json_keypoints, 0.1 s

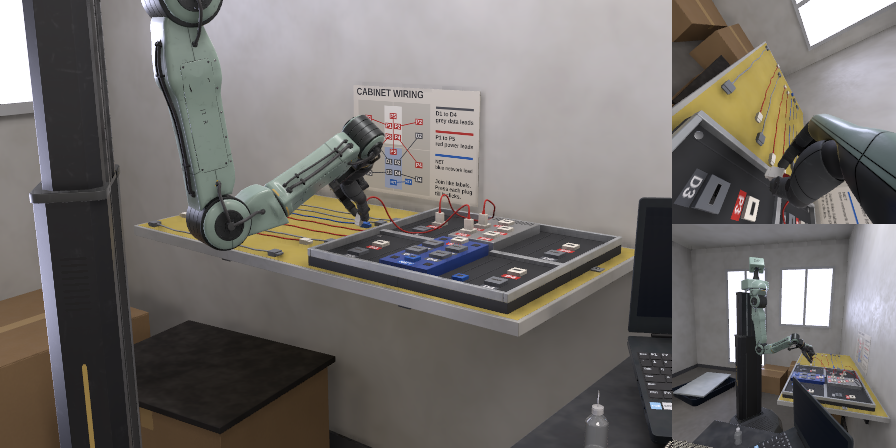R 438 308 101, 40 30 -87, -43 90 11, 5, tips 21 38 149, 21 71 150, 8 54 76, -14 51 67. Base. Camera 111 -1481 531, 15 96 -24, 99 -16 -2
{"arm": {"points": [390.7, 271.7, 205.1, 443.7, 296.1, 99.5, 432.7, 318.9, 102.3], "thumb": [20.9, 37.9, 148.9], "index": [21.4, 71.3, 149.7], "middle": [8.1, 53.7, 76.2], "ring": [-13.9, 51.4, 67.3]}, "base": [0.0, 0.0, 0.000]}

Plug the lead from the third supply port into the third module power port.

{"arm": {"points": [395.8, 255.7, 201.0, 458.1, 288.5, 103.3, 447.9, 305.6, 104.5], "thumb": [21.9, 46.0, 146.9], "index": [22.6, 63.3, 147.2], "middle": [8.1, 53.7, 76.1], "ring": [-13.9, 51.2, 67.0]}, "base": [-0.1, 0.0, 0.000]}
